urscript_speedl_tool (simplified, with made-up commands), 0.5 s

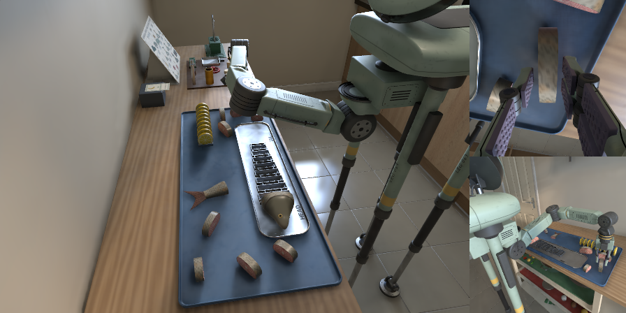R 10 639 1158, 0 100 0, -41 0 91, 32. Base. Camera 700, -2 63 78, 100 2 0

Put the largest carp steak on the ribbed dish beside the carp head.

speedl(in_tool([0.001, 0.001, -0.002, 0.00, 0.00, 0.00]), a=5)
rq_move(225)
set_base([0.000, 0.000, 0.000])
